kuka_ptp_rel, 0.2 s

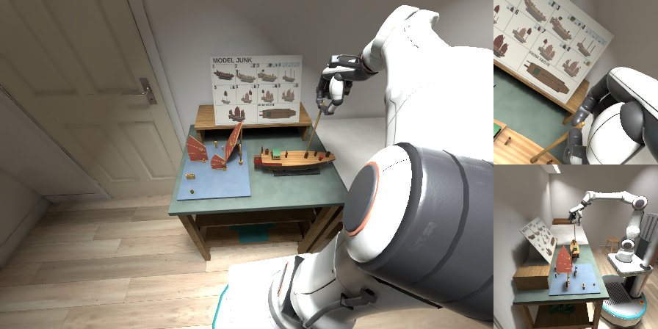R joints 33 -7 97 7 66 -54, 553 -201 316, 7 4 -100, 100 -7 6, 0, tips 24 53 154, 26 77 157, 9 64 89, -14 61 80, -31 58 73. Torso joints 382. Base. Head -8 47. Camera 20 145 648, 67 -9 -73, -14 -99 0

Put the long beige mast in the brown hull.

PTP_REL {A1 -0.19, A2 -0.74, A3 1.61, A4 0.79, A5 -2.48, A6 -0.09}
